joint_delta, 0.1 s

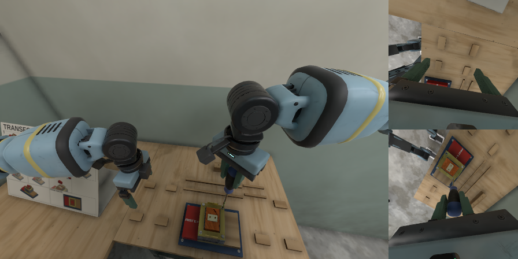R joints 128 31 -93 119 104 -88 136, 387 -95 243, -1 -1 -100, 75 66 -1, 29. L joints 110 44 -93 118 85 -87 -24, 426 175 131, 0 0 -100, 99 -15 0, 106. Torso joints 441. Head 0 38. Camera 181 0 565, 79 0 -62, 0 -100 0

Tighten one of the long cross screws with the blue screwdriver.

R503498511498504490328490 L503501502501502498501500 T498
